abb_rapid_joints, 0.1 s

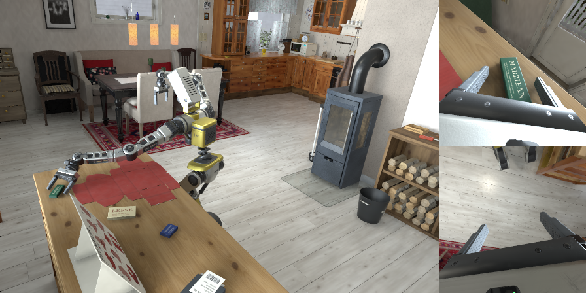R joints 142 24 -110 87 -44 97 -123, 393 -94 1110, 0 0 -100, 0 100 0, 110. L joints 36 67 -13 34 2 -62 -106, 284 888 848, -20 84 -50, 97 24 0, 98. Torso joints 300. Base. Camera -1160 1729 1795, 45 -80 -40, -86 -51 6
T_ROB_R: MoveAbsJ [141.8,23.9,-110.1,87.0,-44.0,97.1,-122.6], vmax, fine, tool0;
T_ROB_R: g_MoveTo 110.0;
T_ROB_L: MoveAbsJ [36.5,67.2,-12.9,34.3,2.2,-61.9,-105.6], vmax, fine, tool0;
T_ROB_L: g_MoveTo 97.9;
Set_torso [299.8];
Set_base [0.0,0.0,0.0];

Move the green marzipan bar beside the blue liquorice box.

T_ROB_L: MoveAbsJ [36.7,67.0,-13.0,34.0,2.0,-61.7,-105.5], vmax, fine, tool0;
T_ROB_L: g_MoveTo 94.9;
Set_base [-0.2,0.0,0.0];
